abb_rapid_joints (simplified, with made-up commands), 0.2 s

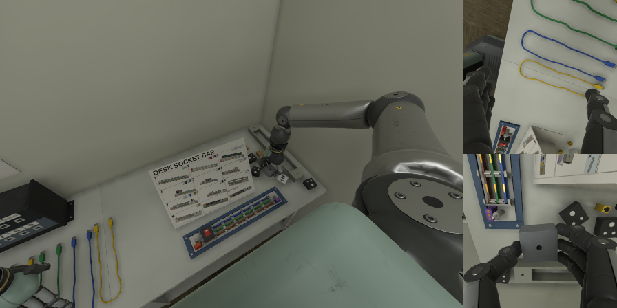R joints 72 67 -102 91 -62 -8 108, 457 -452 130, 1 0 -100, 100 8 1, 43, tips 0 -31 144, 23 29 147, 0 29 146, -23 29 146. L joints 100 71 -124 117 -66 -7 -32, 400 381 211, -1 -1 -100, 96 26 -1, 126, tips 0 76 145, 23 -74 147, 0 -74 147, -23 -74 147. Torso joints 916. Base. Head -30 50. Camera 120 -40 838, 56 -32 -77, -50 -87 0
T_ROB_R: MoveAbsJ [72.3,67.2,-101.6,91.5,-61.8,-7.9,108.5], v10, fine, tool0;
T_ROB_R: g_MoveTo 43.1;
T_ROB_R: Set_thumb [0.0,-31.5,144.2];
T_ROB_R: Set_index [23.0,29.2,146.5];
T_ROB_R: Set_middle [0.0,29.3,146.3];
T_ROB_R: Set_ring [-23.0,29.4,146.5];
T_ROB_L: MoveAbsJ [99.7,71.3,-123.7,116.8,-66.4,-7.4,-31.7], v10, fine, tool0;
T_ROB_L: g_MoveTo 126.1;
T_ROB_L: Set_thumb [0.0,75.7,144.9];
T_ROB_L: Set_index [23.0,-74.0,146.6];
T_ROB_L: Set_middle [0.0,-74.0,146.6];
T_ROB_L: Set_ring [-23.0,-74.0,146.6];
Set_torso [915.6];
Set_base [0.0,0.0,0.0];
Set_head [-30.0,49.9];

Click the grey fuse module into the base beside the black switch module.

T_ROB_R: MoveAbsJ [71.3,67.1,-99.8,102.6,-64.7,-12.8,119.1], v400, fine, tool0;
T_ROB_R: g_MoveTo 28.6;
T_ROB_R: Set_thumb [0.0,-5.3,135.3];
T_ROB_R: Set_index [23.0,14.1,142.7];
T_ROB_R: Set_middle [0.0,14.3,142.4];
T_ROB_R: Set_ring [-23.0,14.3,142.6];
T_ROB_L: MoveAbsJ [99.7,71.2,-123.6,116.7,-66.4,-7.3,-31.7], v10, fine, tool0;
T_ROB_L: Set_index [23.0,-74.1,146.5];
T_ROB_L: Set_middle [0.0,-74.1,146.5];
T_ROB_L: Set_ring [-23.0,-74.1,146.5];
